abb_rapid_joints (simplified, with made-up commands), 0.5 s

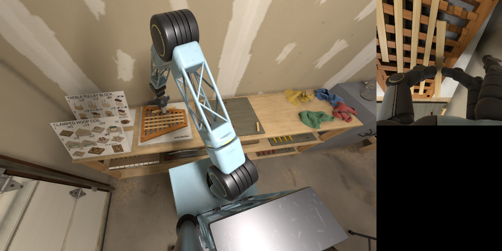R joints -16 45 2 104 -9 23 22, 729 195 108, 14 0 -99, 99 4 15, 9, tips 0 -18 158, 30 106 171, 0 14 160, -30 105 171. Torso joints 652. Base. Head -16 57. Camera 8 184 930, 52 -15 -84, -27 -96 0
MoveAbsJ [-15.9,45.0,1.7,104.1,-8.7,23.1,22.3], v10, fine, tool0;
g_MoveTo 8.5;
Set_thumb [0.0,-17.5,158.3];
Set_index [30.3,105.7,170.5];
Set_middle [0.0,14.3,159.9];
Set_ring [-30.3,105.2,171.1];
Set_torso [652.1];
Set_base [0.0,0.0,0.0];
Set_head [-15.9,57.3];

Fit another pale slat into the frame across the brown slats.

MoveAbsJ [-25.6,50.0,-3.4,97.1,-4.7,25.4,35.3], v200, fine, tool0;
g_MoveTo 0.0;
Set_thumb [0.0,-15.6,156.9];
Set_index [30.3,105.4,170.7];
Set_middle [0.0,10.6,157.9];
Set_ring [-30.3,106.1,170.9];
